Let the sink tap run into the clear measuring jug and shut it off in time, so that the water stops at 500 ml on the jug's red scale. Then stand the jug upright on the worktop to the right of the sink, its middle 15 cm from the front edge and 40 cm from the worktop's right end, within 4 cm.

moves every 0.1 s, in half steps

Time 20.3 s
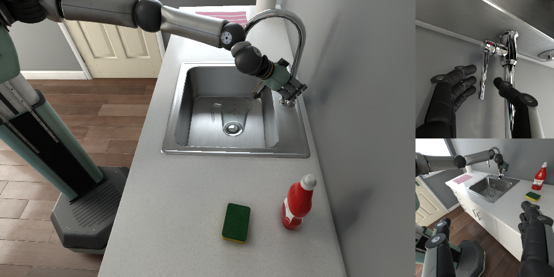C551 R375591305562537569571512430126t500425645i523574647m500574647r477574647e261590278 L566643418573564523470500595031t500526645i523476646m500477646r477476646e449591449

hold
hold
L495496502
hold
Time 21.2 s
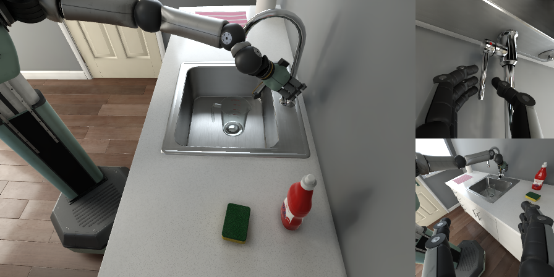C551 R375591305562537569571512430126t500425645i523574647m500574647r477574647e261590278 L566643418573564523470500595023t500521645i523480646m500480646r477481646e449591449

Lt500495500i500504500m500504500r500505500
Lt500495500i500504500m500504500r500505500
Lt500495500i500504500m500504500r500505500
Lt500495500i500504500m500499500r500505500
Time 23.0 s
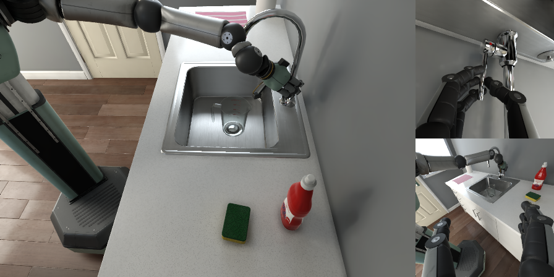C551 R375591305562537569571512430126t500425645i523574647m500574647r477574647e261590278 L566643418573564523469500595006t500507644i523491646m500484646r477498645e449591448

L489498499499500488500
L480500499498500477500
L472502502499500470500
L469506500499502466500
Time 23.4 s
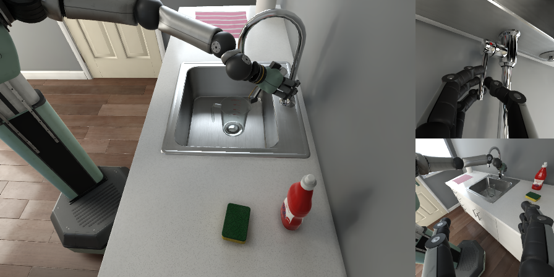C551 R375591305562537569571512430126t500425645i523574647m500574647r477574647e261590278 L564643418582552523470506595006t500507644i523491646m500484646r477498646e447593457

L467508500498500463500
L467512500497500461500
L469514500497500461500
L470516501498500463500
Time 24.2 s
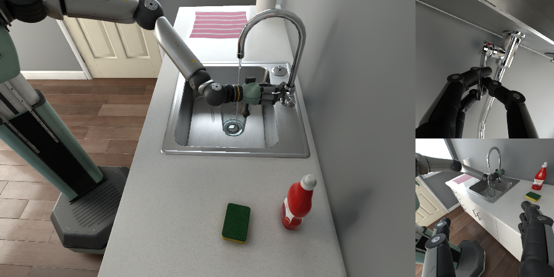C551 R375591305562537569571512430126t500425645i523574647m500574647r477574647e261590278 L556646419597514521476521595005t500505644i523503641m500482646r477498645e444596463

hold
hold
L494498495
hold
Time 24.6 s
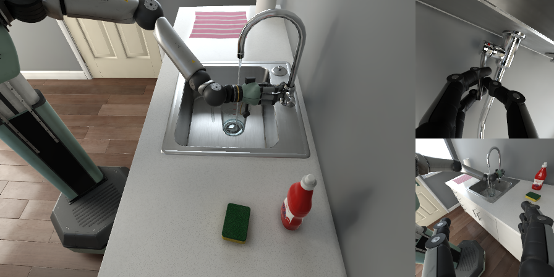C551 R375591305562537569571512430126t500425645i523574647m500574647r477574647e261590278 L556646419597514522476520595005t500505644i523502641m500482646r477498645e444596463

hold
Lm500516495
hold
hold
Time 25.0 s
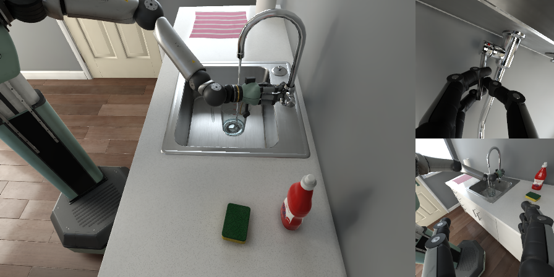C551 R375591305562537569571512430126t500425645i523574647m500574647r477574647e261590278 L556646419597514522476520595005t500505644i523502641m500482646r477498645e444596463

hold
hold
hold
hold
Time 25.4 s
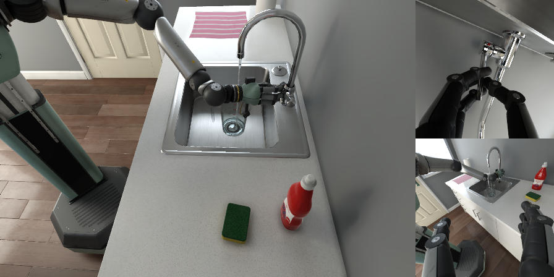C551 R375591305562537569571512430126t500425645i523574647m500574647r477574647e261590278 L556646419597514522476520595005t500505644i523502641m500482646r477498645e444596463

hold
hold
Lt500483491m500516494r500505498
hold
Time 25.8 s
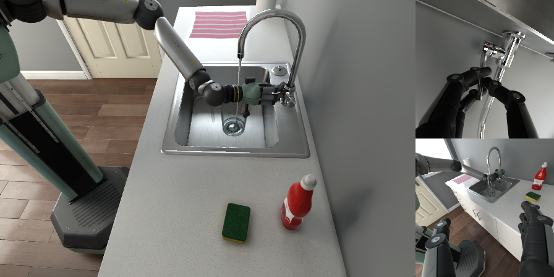C551 R375591305562537569570512430126t500425645i523574647m500574647r477574647e261590278 L556646419597514522476520595005t500505644i523502641m500482646r477498645e444596463

hold
hold
hold
hold
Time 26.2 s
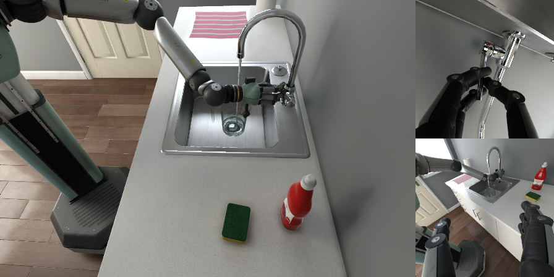C551 R375591305562537569570512430126t500425645i523574647m500574647r477574647e261590278 L556646419597514522476520595005t500505644i523502641m500482646r477498645e444596463

hold
hold
hold
hold
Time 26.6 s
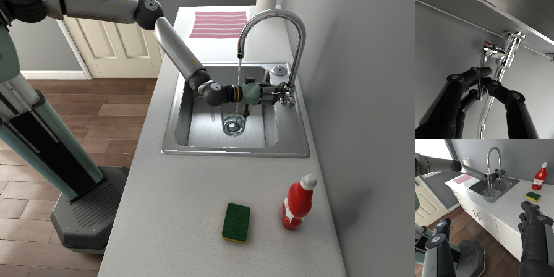C551 R375591305562537569571512430126t500425645i523574647m500574647r477574647e261590278 L556646419597514522476520595005t500505644i523502641m500482646r477498645e444596463

hold
hold
hold
Lm500517493
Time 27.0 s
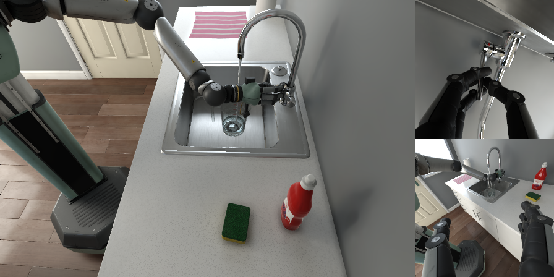C551 R375591305562537569571512430126t500425645i523574647m500574647r477574647e261590278 L556646419597514522476520595005t500505644i523502641m500482646r477498645e444596463

hold
hold
hold
hold
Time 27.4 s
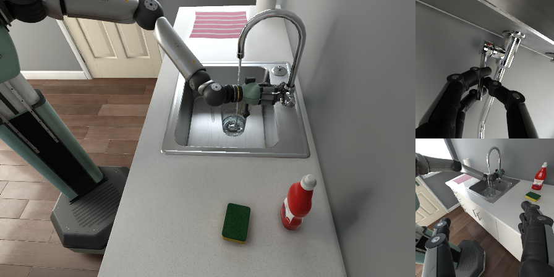C551 R375591305562537569571512430126t500425645i523574647m500574647r477574647e261590278 L556646419597514522476520595005t500505644i523502641m500482646r477498645e444596463

hold
hold
hold
hold
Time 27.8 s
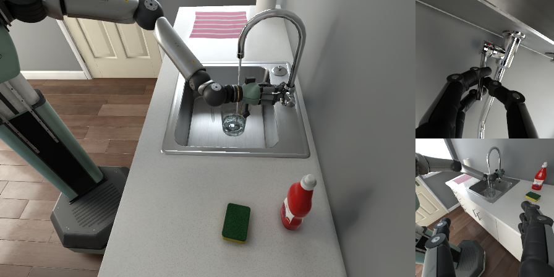C551 R375591305562537569571512430126t500425645i523574647m500574647r477574647e261590278 L556646419597514522476520595005t500505644i523502641m500482646r477498645e444596463

hold
hold
hold
hold
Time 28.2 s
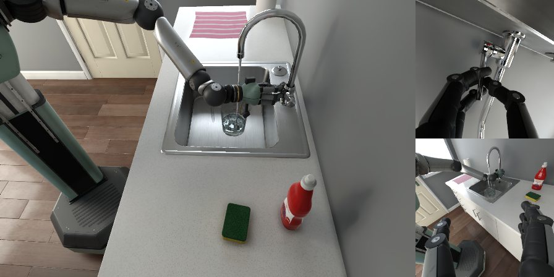C551 R375591305562537569571512430126t500425645i523574647m500574647r477574647e261590278 L556646419597514522476520595005t500505644i523502641m500482646r477498645e444596463

hold
hold
hold
hold
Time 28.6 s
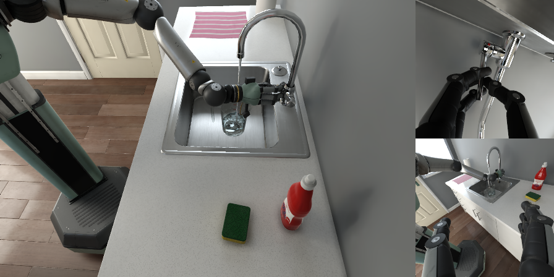C551 R375591305562537569571512430126t500425645i523574647m500574647r477574647e261590278 L556646419597514522476520595005t500505644i523502641m500482646r477498645e444596463

Lt500484491m500518493r500504499
hold
L497496496499500502500
L500492496500500509500
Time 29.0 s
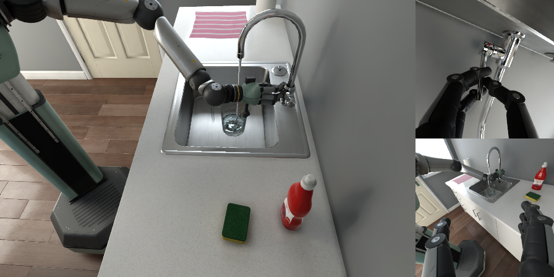C551 R375591305562537569571512430126t500425645i523574647m500574647r477574647e261590278 L556646419596515522475520595005t500505644i523502641m500482646r477499646e444596463

L507488495502500519500
L517482493502500528500
L523478493501500534500
L526480493500502536500e511486483
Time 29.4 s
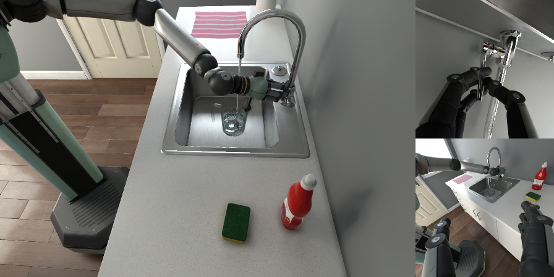C551 R374591305562537569571512430126t500425645i523574647m500574647r477574647e261590278 L559644419591535523472513595005t500506644i523502641m500483646r477500645e444594465

L521484493501502530500e510494476
L514488494500500522500e508498475
hold
hold
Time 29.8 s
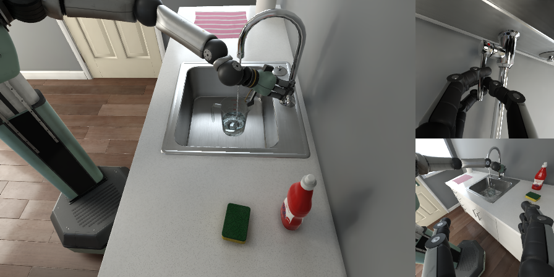C551 R375591305562537569571512430126t500425645i523574647m500574647r477574647e262590278 L561643419586546523470508595005t500506644i523502641m500483646r477500645e446593462

hold
hold
hold
hold
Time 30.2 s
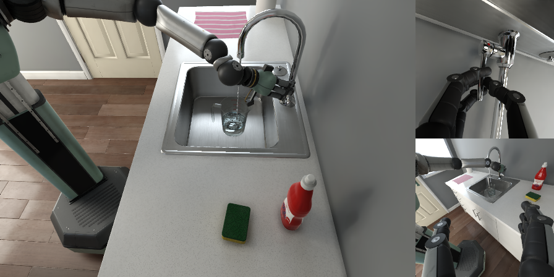C551 R375591305562537569571512430126t500425645i523574647m500574647r477574647e261590278 L561643419586546523470508595005t500506644i523502641m500483646r477500645e446593462

hold
Lm500517493r500501499
hold
hold
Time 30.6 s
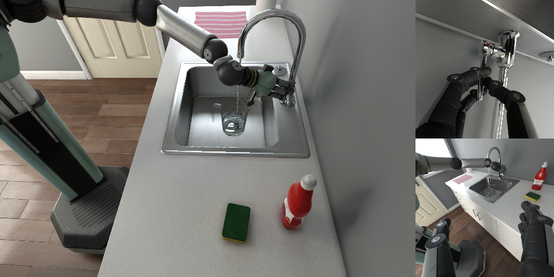C551 R375591305562537569571512430126t500425645i523574647m500574647r477574647e262590278 L561643419586546523470508595005t500506644i523502641m500483646r477500645e446593462

hold
hold
hold
hold
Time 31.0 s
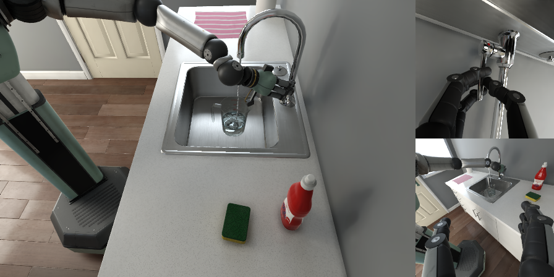C551 R375591305562537569571512430126t500425645i523574647m500574647r477574647e262590278 L561643419586546523470508595005t500506644i523502641m500483646r477499645e446593462

hold
hold
hold
hold
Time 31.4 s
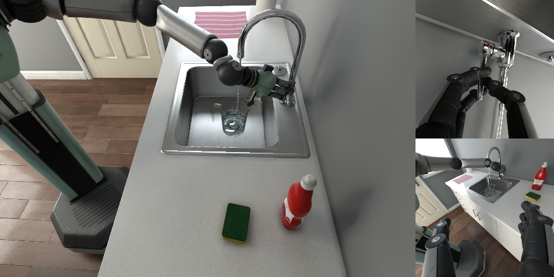C551 R375591305562537569571512430126t500425645i523574647m500574647r477574647e262590278 L561643419586546523470508595005t500506644i523502641m500483646r477499645e446593462

hold
hold
hold
hold
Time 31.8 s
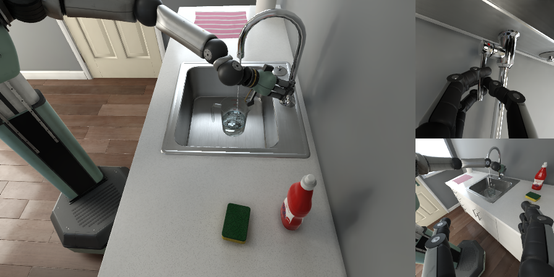C551 R375591305562537569571512430126t500425645i523574647m500574647r477574647e262590278 L561643419586546523470508595005t500506644i523502641m500483646r477499645e446593462

hold
hold
hold
hold
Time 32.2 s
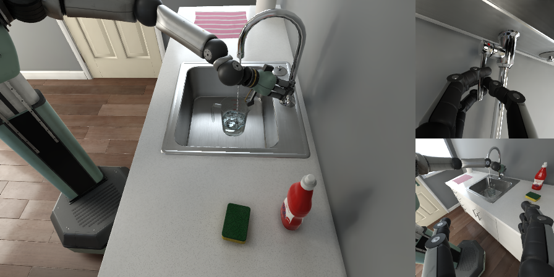C551 R375591305562537569571512430126t500425645i523574647m500574647r477574647e261590278 L561643419586546523470508595005t500506644i523502641m500483646r477499645e446593462

hold
Lm500518492r500501500
hold
hold
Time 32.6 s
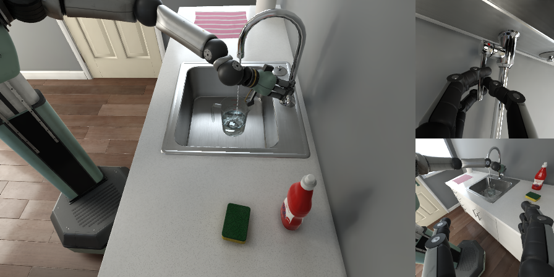C551 R375591305562537569571512430126t500425645i523574647m500574647r477574647e261590278 L562643419586546523470508595005t500506644i523502641m500483646r477499646e446593462

hold
hold
hold
hold
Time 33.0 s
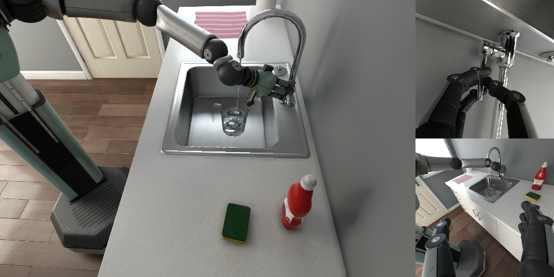C551 R375591305562537569571512430126t500425645i523574647m500574647r477574647e261590278 L562643419586546523470508595005t500506644i523502641m500483646r477499646e446593462

hold
hold
hold
hold
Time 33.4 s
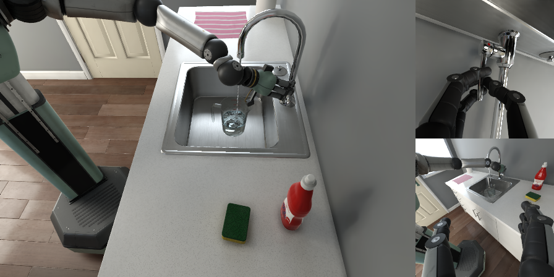C551 R375591305562537569571512430126t500425645i523574647m500574647r477574647e261590278 L562643419586546523470508595005t500506644i523502641m500483646r477499646e446593462

hold
hold
hold
hold
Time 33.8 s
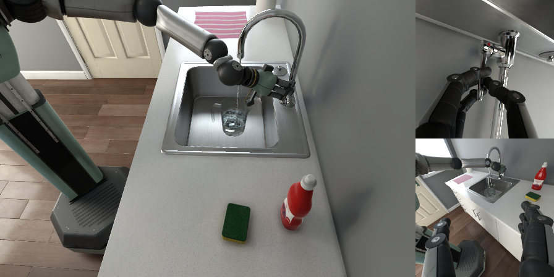C551 R375591305562537569571512430126t500425645i523574647m500574647r477574647e261590278 L562643419586546523470508595005t500506644i523502641m500483646r477499646e446593462

hold
hold
L501496494499502502500
L503494495500500504500
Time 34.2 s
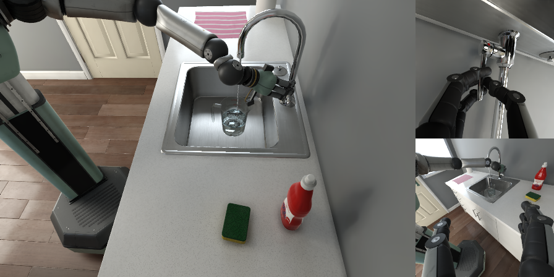C551 R375591305562537569571512430126t500425645i523574647m500574647r477574647e261590278 L562643419585547523471508595005t500506644i523502641m500483646r477499646e446593462

L510492494501500512500
L517490493501500521500
L523488493500500527500
L523490493501500530500
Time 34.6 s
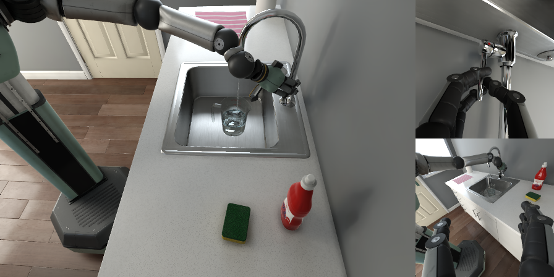C551 R375591305562537569570512430126t500425645i523574647m500574647r477574647e261590278 L565643419576560524469502595005t500506644i523502641m500483645r477499646e448592454

L521490494501500525500
L514492494499500520500
L505494494499502511500
Lt500484492r500507495
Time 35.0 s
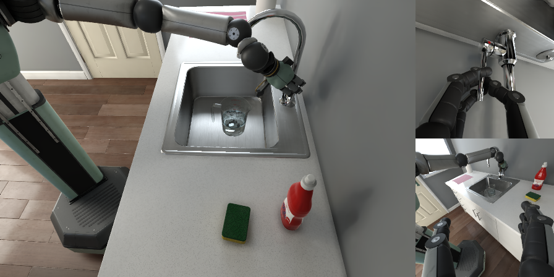C551 R375591305562537569571512430126t500425645i523574647m500574647r477574647e261590278 L568643419568569524470497595001t500505644i523503641m500485645r477500645e450588443

Li500499501
hold
L494494490500500500500t500490495i500499501m500512496r500501500
Lt500497498i500499500m500504498r500499501
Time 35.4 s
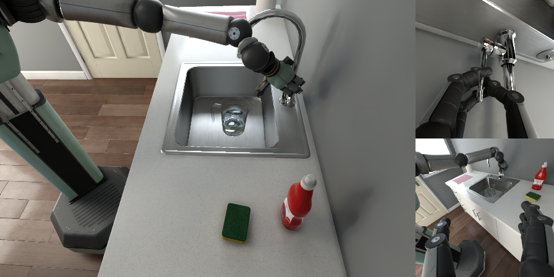C551 R375591305562537569570512430126t500425645i523574647m500574647r477574647e261590278 L568643419568569524469497595000t500504644i523504641m500486645r477505642e450588442

L494490490t500501500i500499500m500499500r500498502
Lr500497501
L495488493t500500499i500498501m500499500
L495488496i500497501m500498500r500497500
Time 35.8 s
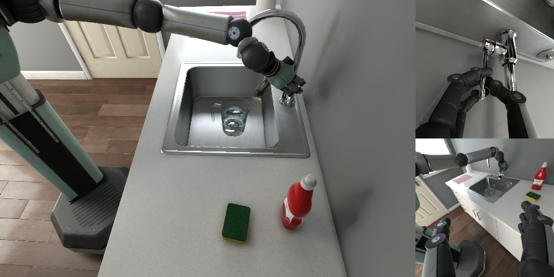C551 R375591305562537569570512430126t500425645i523574647m500574647r477574647e261590278 L568642418568569524470497595006t500509645i523504640m500485645r477503643e450588442

L495488497t500500498i500494501m500496500r500496500
L495488497t500507499i500487503m500492501r500489502
L496490498t500513499i500480505m500488501r500484502
L496490498t500518500i500472506m500486502r500484503
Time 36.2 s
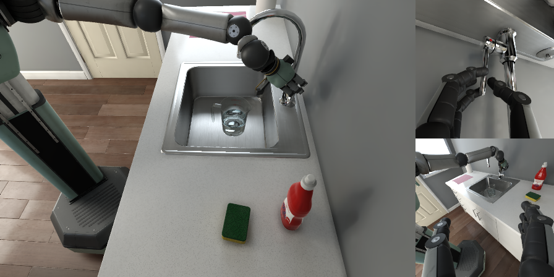C551 R374591305562537569571512430126t500425645i523574647m500574647r477574647e261590278 L567641418568569524470497595023t500516644i523495641m500475646r477491644e450588442

L497490501t500516500i500472506m500486501r500483502
L497492501t500513501i500468504m500486501r500482502
L491494500t500511501i500485501m500487500r500483501
L483492498499500497500t500511500i500492500m500487500r500485500
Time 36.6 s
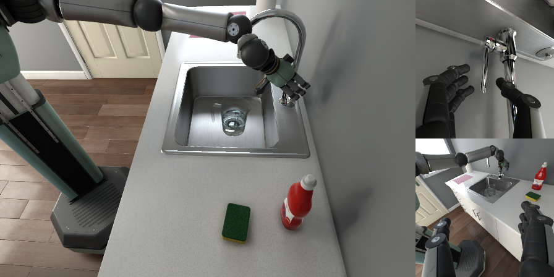C551 R375591305562537569571512430126t500425645i523574647m500574647r477574647e261590278 L567639417568569524470497595055t500532645i523464647m500459647r477471647e450587443

L477488498500500496500t500512500i500495500m500488500r500487500
L470486497500500496500t500512500i500493500m500488500r500487500
L465486494499500493500t500513500i500490500m500488500r500488500
L460492496499500493500t500513500i500489500m500488500r500488500
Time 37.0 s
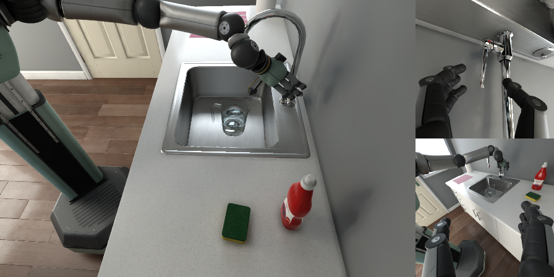C551 R375591305562537569571512430126t500425645i523574647m500574647r477574647e261590278 L561637416572566523470499595083t500545645i523456647m500444647r477456647e449589451

L454500498500502496500t500513500i500488500m500488500r500488500
L451510501500502496500t500513500i500488500m500489500r500488500
L450518507500502496500t500513500i500488500m500489500r500488500
L448528510500502496500t500512500i500488500m500491500r500488500
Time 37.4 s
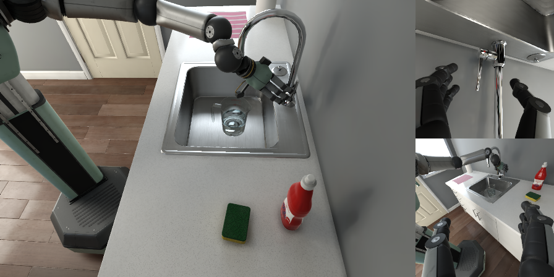C551 R375591305562537569571512430126t500425645i523574647m500574647r477574647e261590278 L551640417574563522471500596112t500560645i523441647m500429647r477441647e447591460

L447536512502504496500t500512500i500489500r500489500
L447540514t500513500i500489500m500498500r500491500
L446540516501502498500i500491500r500490500
L445538518499502497500
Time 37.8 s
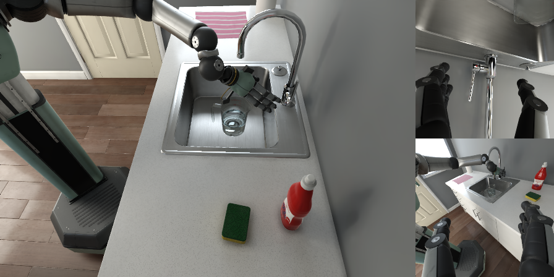C551 R375591305562537569571512430126t500425645i523574647m500574647r477574647e261590278 L540649420576561521473500596126t500573645i523427647m500426647r477427647e443592470

L443538521500504500500t500504500i500498500
L442532523
L442528523499502502500
L441526525499502502500
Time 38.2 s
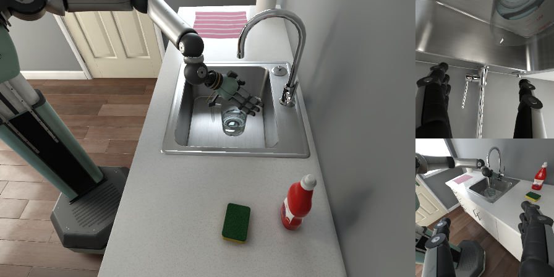C551 R375591305562537569571512430126t500425645i523574647m500574647r477574647e261590278 L528656425576561519475500597126t500576645i523426647m500426647r477425647e440589478

L441526529499504502500
L440524528
L440524528498502504500
L446522525500502504500
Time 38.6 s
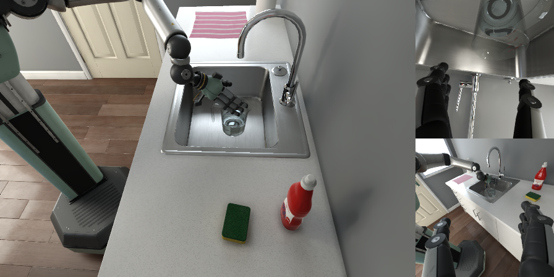C551 R375591305562537569571512430126t500425645i523574647m500574647r477574647e261590278 L516662431576563517478500597126t500576645i523426647m500426647r477425647e438582485

L451520523500502504500
L459516520
L468512516
L475508510
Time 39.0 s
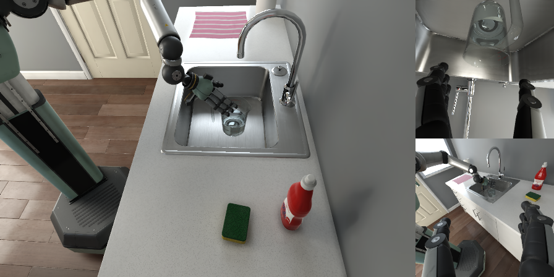C551 R375591305562537569571512430126t500425645i523574647m500574647r477574647e262590278 L508666434575564517478500598126t500576645i523426647m500426647r477425647e436578488

L485504508500502500500
L492500503
hold
hold
